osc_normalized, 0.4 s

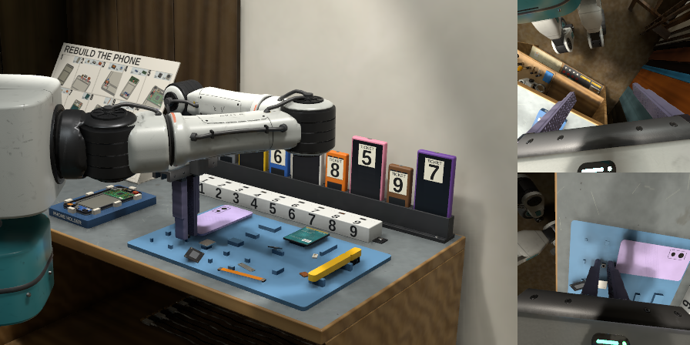R 358 -332 30, 0 0 -100, 77 -64 0, 16. L 337 159 181, 0 0 -100, 0 100 0, 128. Camera -1168 -424 639, 95 -3 -31, -3 -100 1

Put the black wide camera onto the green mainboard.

[0.000, 0.000, 0.000, 0.000, 0.000, 0.000, 0.82, 0.000, 0.000, 0.000, 0.000, 0.000, 0.000, -1.00]
